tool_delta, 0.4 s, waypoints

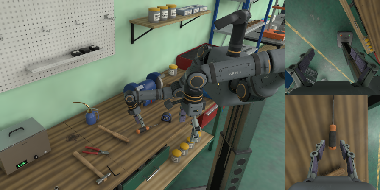R 8 995 1284, 33 95 0, 56 -19 -81, 47. L 184 559 677, 0 100 0, -20 0 98, 106. Camera 1931, 1 51 86, 100 -3 0

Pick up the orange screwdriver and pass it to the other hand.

R499499514 L500500500500500500500
